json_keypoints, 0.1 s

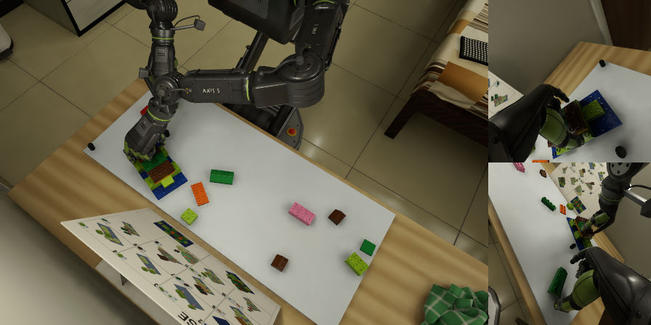R 370 -68 60, 1 1 -100, 86 52 1, 56, tips 15 -2 124, 15 95 125, 6 44 74, -10 40 66, -22 39 59. L 576 25 67, 0 1 -100, -96 27 0, 51, tips 14 -1 124, 15 -92 125, 6 -43 71, -10 -41 61, -21 -40 56. Base. Camera 808 480 877, -39 -25 -89, -58 81 3
{"right": {"points": [368.6, -68.8, 180.0, 337.3, -87.6, 59.6, 402.2, -48.4, 60.5], "thumb": [14.6, -1.6, 124.2], "index": [15.0, 95.0, 125.2], "middle": [6.3, 43.5, 73.8], "ring": [-10.0, 40.2, 65.9], "little": [-21.6, 38.9, 59.4]}, "left": {"points": [576.1, 23.8, 187.0, 542.4, 34.7, 67.0, 610.5, 15.7, 67.0], "thumb": [14.5, -1.4, 124.2], "index": [14.8, -91.6, 125.1], "middle": [6.4, -42.7, 71.3], "ring": [-9.6, -40.6, 61.2], "little": [-21.3, -39.7, 56.2]}, "base": [0.0, 0.0, 0.000]}

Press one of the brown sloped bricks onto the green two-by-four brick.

{"right": {"points": [368.6, -68.7, 179.9, 337.0, -87.7, 59.5, 402.4, -48.2, 60.3], "index": [14.5, 95.5, 125.1], "middle": [6.3, 43.6, 73.6], "ring": [-10.0, 40.3, 66.1], "little": [-20.6, 38.7, 59.0]}, "left": {"points": [576.1, 24.1, 202.1, 542.8, 34.9, 82.1, 610.0, 16.1, 82.1], "thumb": [14.6, -1.9, 124.2], "index": [14.8, -91.1, 125.1], "middle": [6.4, -43.4, 73.1], "ring": [-9.6, -39.5, 64.0], "little": [-20.7, -39.6, 58.4]}}
